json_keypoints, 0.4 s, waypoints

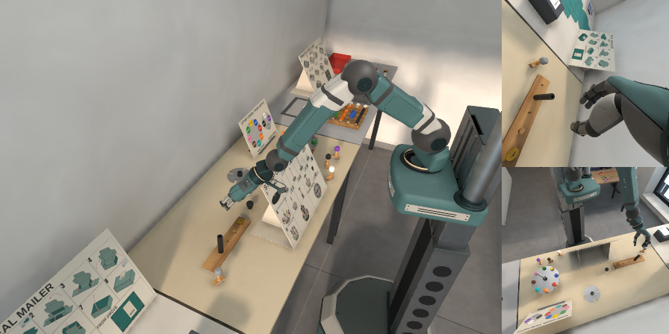R 667 202 236, 39 -29 -87, 62 79 1, 39, tips 15 20 125, 24 74 125, 6 74 125. Base. Camera 366 1128 1139, 20 -77 -61, -97 -26 1
{"arm": {"points": [619.8, 237.2, 341.1, 648.6, 178.7, 236.0, 685.2, 225.6, 236.8], "thumb": [15.3, 19.8, 124.5], "index": [23.9, 74.3, 125.2], "middle": [6.4, 74.3, 125.3]}, "base": [0.0, 0.0, 0.000]}

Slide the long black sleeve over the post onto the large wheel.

{"arm": {"points": [626.9, 297.8, 186.4, 668.3, 239.6, 85.5, 697.9, 291.1, 85.5], "thumb": [15.4, 19.6, 124.5], "middle": [6.4, 73.9, 125.3]}, "base": [-0.2, 0.0, 0.000]}
